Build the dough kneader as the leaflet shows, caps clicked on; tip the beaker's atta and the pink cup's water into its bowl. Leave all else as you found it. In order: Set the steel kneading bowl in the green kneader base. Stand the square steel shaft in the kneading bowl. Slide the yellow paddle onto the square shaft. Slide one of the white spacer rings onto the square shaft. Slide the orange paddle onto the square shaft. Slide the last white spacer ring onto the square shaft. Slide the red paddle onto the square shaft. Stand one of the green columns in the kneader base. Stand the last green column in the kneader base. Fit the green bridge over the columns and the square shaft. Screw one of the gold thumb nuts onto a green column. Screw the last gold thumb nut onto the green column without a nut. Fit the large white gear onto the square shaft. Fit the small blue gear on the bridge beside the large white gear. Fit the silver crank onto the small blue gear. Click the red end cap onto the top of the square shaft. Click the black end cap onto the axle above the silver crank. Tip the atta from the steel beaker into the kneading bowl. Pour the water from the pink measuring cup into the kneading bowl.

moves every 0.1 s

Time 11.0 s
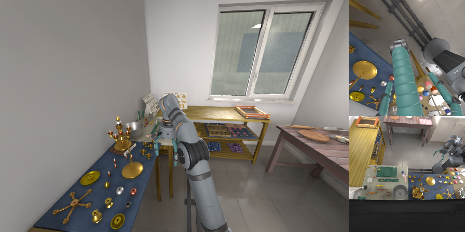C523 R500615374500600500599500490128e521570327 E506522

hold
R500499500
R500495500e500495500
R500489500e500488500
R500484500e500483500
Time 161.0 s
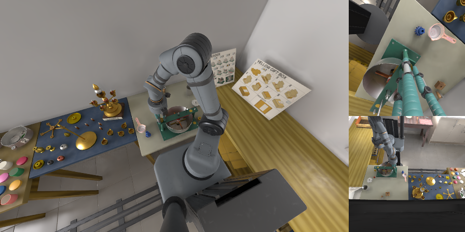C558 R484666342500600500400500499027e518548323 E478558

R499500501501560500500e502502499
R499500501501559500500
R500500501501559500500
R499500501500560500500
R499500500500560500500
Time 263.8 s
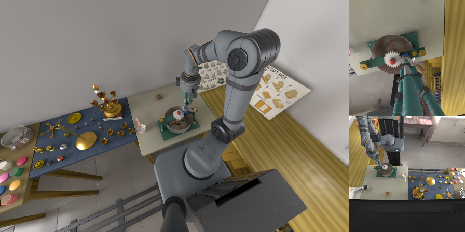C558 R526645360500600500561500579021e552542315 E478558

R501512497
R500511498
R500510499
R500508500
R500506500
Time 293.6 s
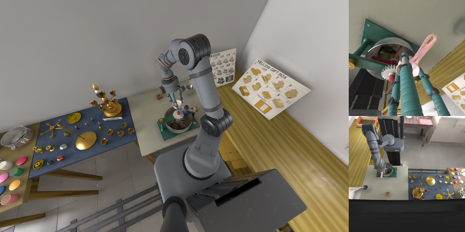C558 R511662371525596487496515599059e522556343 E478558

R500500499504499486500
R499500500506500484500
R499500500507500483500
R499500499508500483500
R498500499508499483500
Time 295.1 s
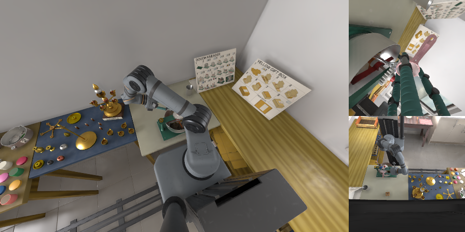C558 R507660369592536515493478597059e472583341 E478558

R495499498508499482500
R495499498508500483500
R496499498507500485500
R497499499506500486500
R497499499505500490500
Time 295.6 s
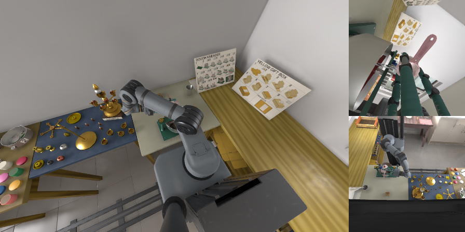C558 R505659368598508517486469594059e458602341 E478558

R498500499503500494500
R500500499501499497500
hold
hold
hold
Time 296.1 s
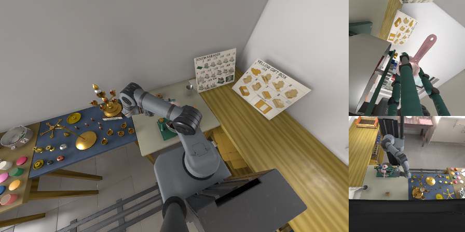C558 R505659367598502518483468593059e456606341 E478558

hold
hold
hold
hold
R501500501498500504500
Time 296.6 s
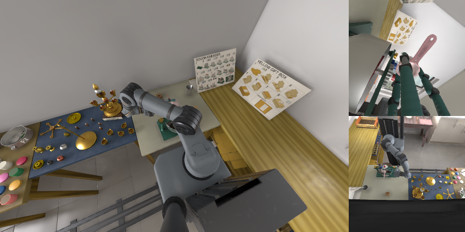C558 R505659367598502518484468593059e456606341 E478558

R502500502496500509500
R505501502493500516500e524467499
R507502502490501522500e536454500
R508502503487501527500
R507503503486501530500
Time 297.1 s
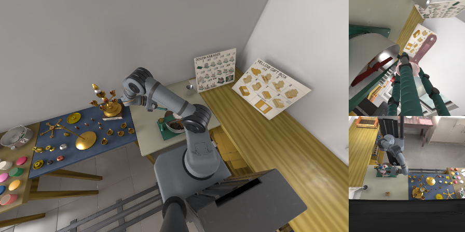C558 R507660369592536515492478597059e470586341 E478558

R506503503486500531500
R506503503485500531500
R506503502485500531500
R504502502485501531500
R502496501487501528500
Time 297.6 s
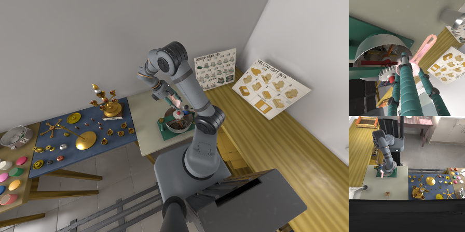C558 R510661370551586496498506600059e503562342 E478558

R499488500489500524500
R491482496492500517500
R481480491494499511500
R468487486496498507500
R457497481497498505500
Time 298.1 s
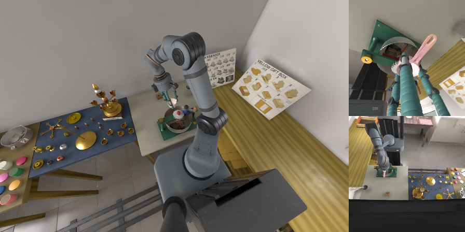C558 R500653366527595486493516598059e517553339 E478558

R452507478497498504500
R451513477497498505500
R451518478497498506500
R453522479497498506500e476515499
R456527480497498506500
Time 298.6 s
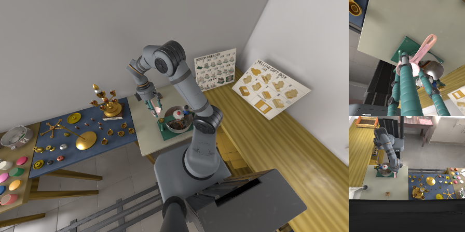C558 R474663354520596482487521597059e502560338 E478558

R460533481498498506500
R461537483498498506500
R462539484498499506500
R464540484498499505500
R466539485499499505500
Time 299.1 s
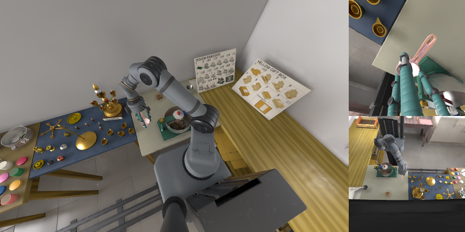C558 R453683344513597478482524595059e485573339 E478558

R472536488499499505500
R479530491500499504500
R488523496
R495516499500500501500
R499509500
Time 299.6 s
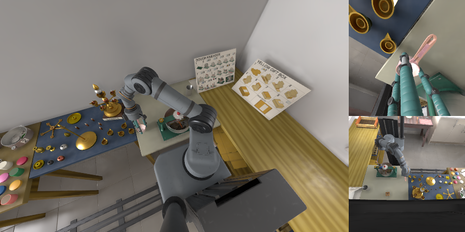C558 R445697341509597477480524595059e477583338 E478558

R501504501
hold
hold
R500500500
hold
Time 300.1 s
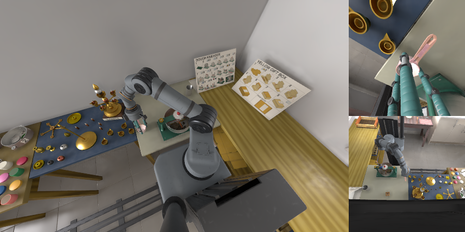C558 R445697341509597478480524595059e477584339 E478558

hold
hold
hold
R500500500500500500519
hold
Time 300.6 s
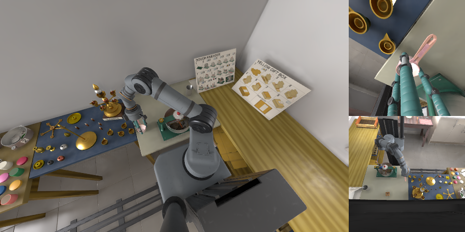C558 R445697341509597478480524595059e476584339 E478558

hold
hold
hold
hold
hold
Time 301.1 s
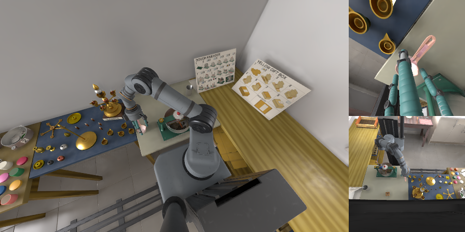C558 R445697341509597478480524595078e476584339 E478558

R500498500
R499496501
R499489502
R499480504
R499470505
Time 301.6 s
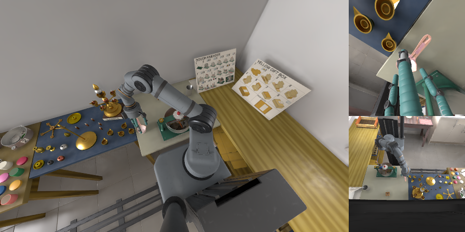C558 R445690342509597478480524595078e478581339 E478558

R498462506
R498458506e511479497
R498457504e511481496
R499458502
R499461501
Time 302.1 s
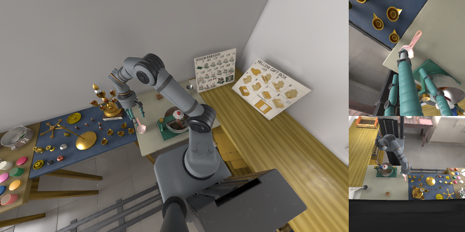C558 R444667344508597478480523595078e483569337 E478558

R499470500
R500480500
R500490499
hold
hold
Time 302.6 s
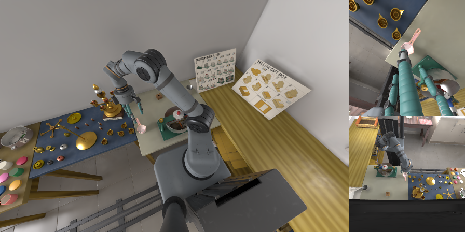C558 R444660344509597478480524595078e485565335 E478558

hold
hold
hold
hold
hold
